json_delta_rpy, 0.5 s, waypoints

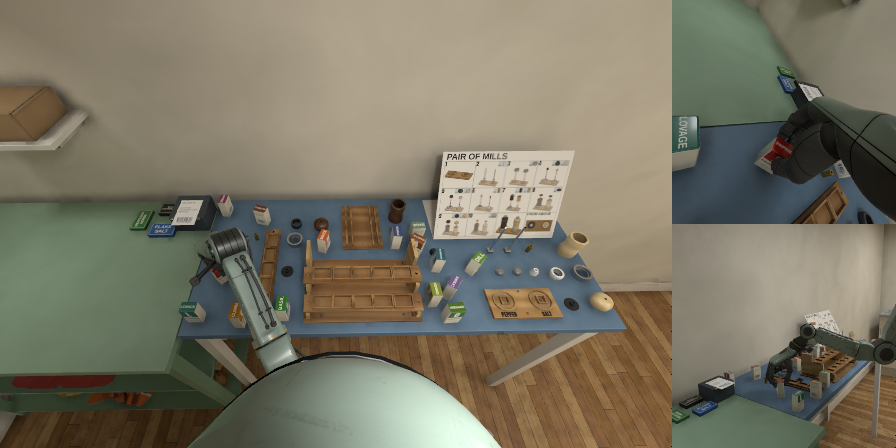R 544 397 69, 3 4 -100, 64 77 5, 25, tips 20 34 148, 31 78 150, 8 78 150, -13 52 68. Base. Head 5 50. Camera 107 6 837, 64 5 -77, 8 -100 0

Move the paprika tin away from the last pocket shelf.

{"arm": {"position": {"x": 0.1, "y": 0.1, "z": -2.1}, "rotation": {"roll": 0.0, "pitch": -0.1, "yaw": 0.3}, "grip": 0.10, "thumb": {"thumb_x": -0.1, "thumb_y": 1.4, "thumb_z": 0.2}, "index": {"index_x": -0.3, "index_y": -1.0, "index_z": 0.1}, "middle": {"middle_x": 0.4, "middle_y": -0.9, "middle_z": 0.1}, "ring": {"ring_x": 0.0, "ring_y": 0.1, "ring_z": 0.0}}}
